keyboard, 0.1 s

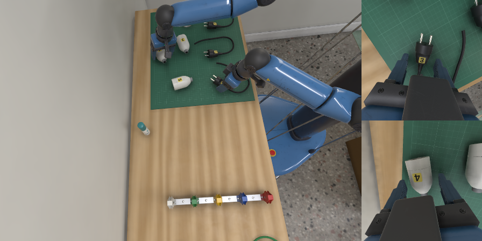R -149 714 589, -24 96 11, 91 18 37, 72. L 118 721 426, -31 92 22, 58 0 81, 58. Base. Camera 752, -8 93 35, 100 9 0

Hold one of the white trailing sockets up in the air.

R> a1 f4 w1 L> a2 f4 w1 x2
